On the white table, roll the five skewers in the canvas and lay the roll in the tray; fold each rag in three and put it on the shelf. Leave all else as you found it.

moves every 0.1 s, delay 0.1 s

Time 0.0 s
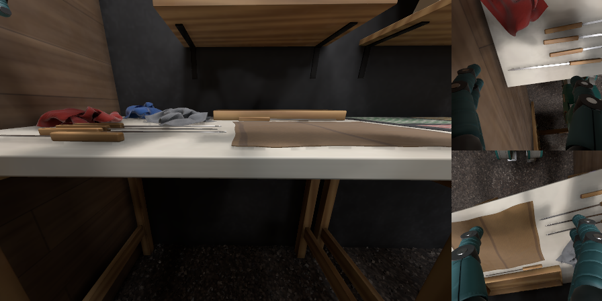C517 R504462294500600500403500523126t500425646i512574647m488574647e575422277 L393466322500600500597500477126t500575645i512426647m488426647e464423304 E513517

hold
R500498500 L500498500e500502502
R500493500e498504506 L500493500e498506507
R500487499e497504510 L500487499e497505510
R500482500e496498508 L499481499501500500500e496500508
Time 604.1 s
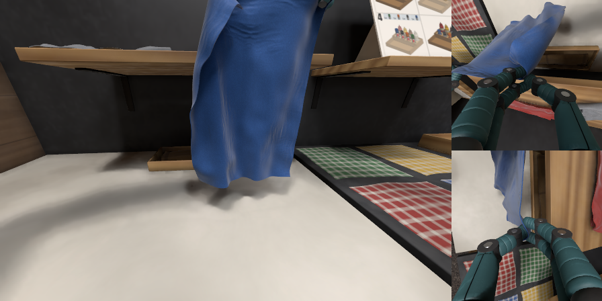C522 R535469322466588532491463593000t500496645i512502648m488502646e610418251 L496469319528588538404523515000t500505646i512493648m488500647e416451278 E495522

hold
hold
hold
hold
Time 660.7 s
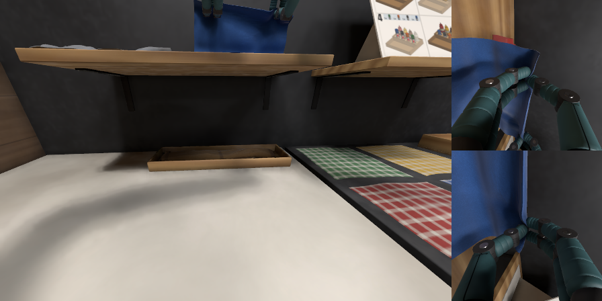C522 R530459364489532594496405532000t500492645i512506647m488505646e599426269 L492459360490532594497405531000t500507645i512497647m488496647e428441278 E495522

R504508493494501499500 L498507493494500499500
R503508493494501499500 L498507493494499499500
R503507492494501499500 L498507493494499499500
R504508492494501500500 L498507492494499499500
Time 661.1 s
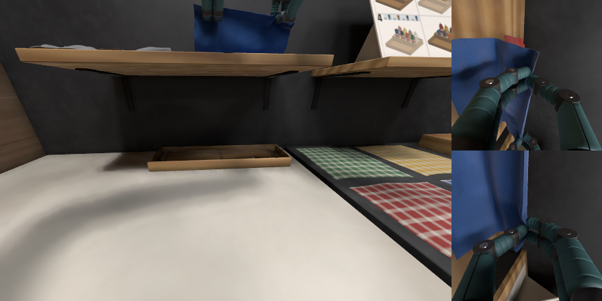C522 R531462360490539591495408539000t500492645i512506647m488505646e600425268 L492462356490540591496408539000t500507645i512497647m488496647e427441278 E495522

R504508493495500500500e501496496 L498507492494499500500
R503508493495500499500 L498508493495499500500
R503508493494501499500 L498508493495500499500
R503508493494501499500 L498507493495500499500
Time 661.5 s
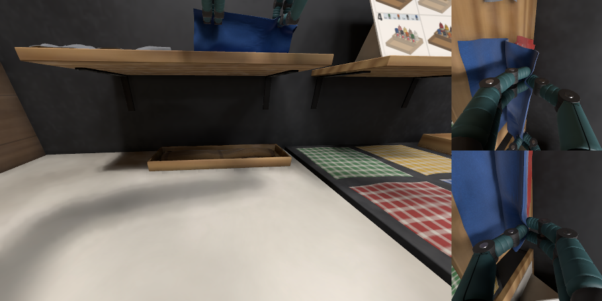C522 R531465357490546588495411546000t500492645i512506647m488505646e600424267 L492465353491546588495411546000t500507645i512497647m488496647e427441278 E495522

R503509493494501499500 L498508493494499500500
R504509494494501499500 L498509494494499500500
R504509494494500499500 L498509494494499499500
R503510494494500499500 L498510494494499499500
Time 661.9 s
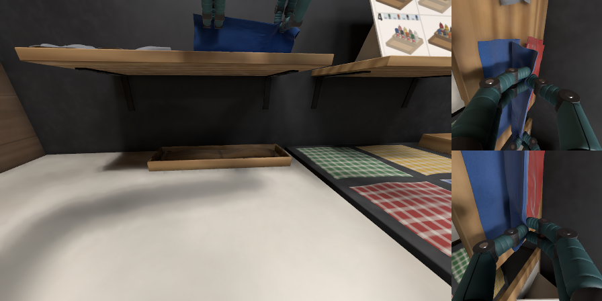C522 R531468354490553585494415552000t500492645i512506647m488505646e600423266 L493468350491553584494415552000t500508645i512497647m488496647e426441278 E495522

R503510495494501499500 L498509495494500499500
R503510495493501499500 L498509495493500500500
R503510495493500499500 L498509495493499500500
R503508497494500499500 L498507497495499499500
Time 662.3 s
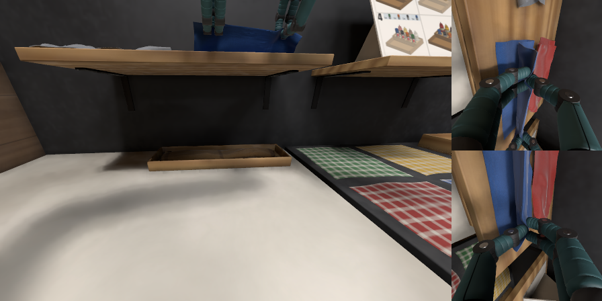C522 R531472352491560579493420560000t500492645i512506647m488505646e600423266 L493472347491560579494420560000t500508645i512497647m488496647e427442278 E495522

R503506498496501500500 L498505498496500499500
R502503499498501500500 L497503500
R503502500
hold
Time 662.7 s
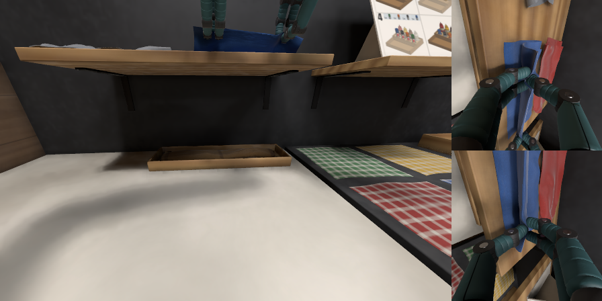C522 R532473351491563577493422562000t500492645i512506647m488505646e600423267 L493473347492563577493422563000t500508645i512497647m488496647e426443278 E495522

hold
R503502500499501499500 L498502500499499500500
R502503500498501499500 L498503499498499500500
R502504498497500499500 L498504498497499500500
R502506497496500500500 L498504497496499500500
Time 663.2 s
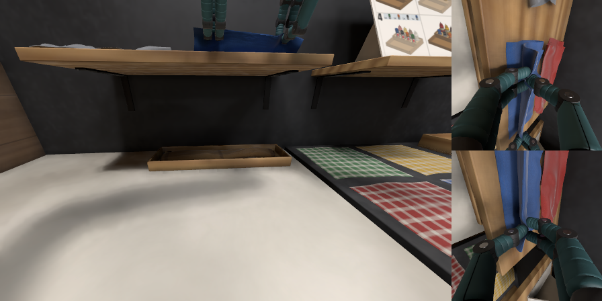C522 R531474350491565576492424564000t500492645i512506647m488505646e600423267 L493474346492565575493424565000t500508645i512497647m488496647e427443279 E495522

R503506496496501500500 L499505496496500500500
R503506496496501499500 L499506496497500500500
R502505498 L498505498498499500500
R501503499 L498503499498499500500
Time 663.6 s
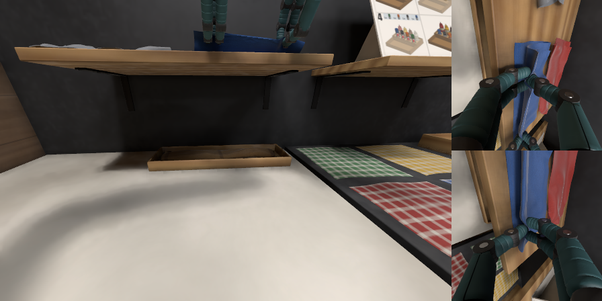C522 R532476349492568573492426567000t500492645i512506647m488505646e600423267 L493476344492568573493426567000t500508645i512497647m488496647e427443279 E495522

R502503499499500500500
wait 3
R502500501t500520488i500483491m500484491 Lt500480488i500517491m500516491
Rt500507495i500496496m500497496 Lt500493495i500503496m500503496
R502500500t500491500i500510500m500511500 Lt500509499i500487499m500488499
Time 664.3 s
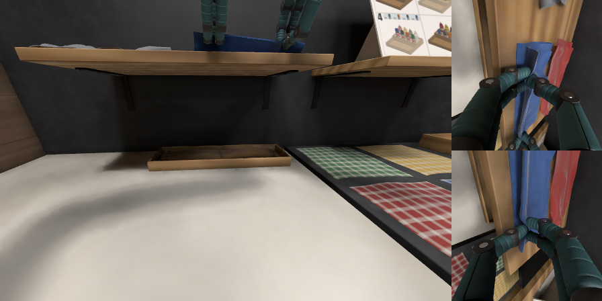C522 R532476348492568573492427568000t500492644i512506646m488505646e600423267 L493476344492568573493427568000t500508645i512497646m488496646e427443279 E495522

Rt500485501i500515500m500516500 Lt500515501i500482500m500483500
Rt500484502i500516501m500517501 Lt500517502i500481501m500482501
Rt500491502i500509501m500510501 Lt500509502i500489501m500490501
Rt500497501m500504501 Li500496500
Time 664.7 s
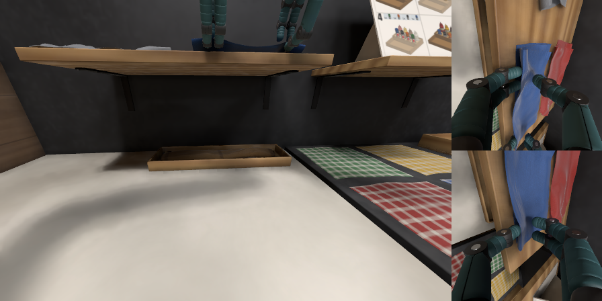C522 R532476348492568573492427568027t500478645i512521647m488521646e600423267 L493476344491568572493427568027t500523645i512479646m488479646e427444279 E495522

hold
L500500499i500501500
Rm500499500
R500499500 L500499500
L501499500
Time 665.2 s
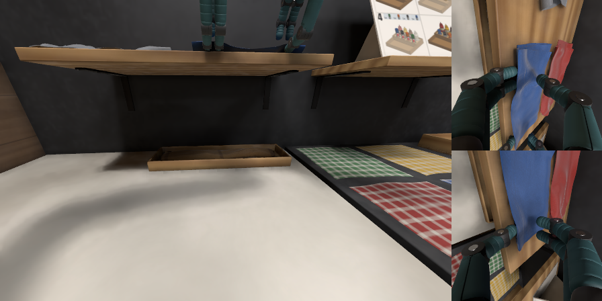C522 R532476348492568573492427568027t500477646i512522647m488522647e600423267 L493476344491569572493427568028t500523646i512479646m488478646e426443279 E495522

R500499499 L501499499
R500499499 L500499499
hold
R500499500 L500499500
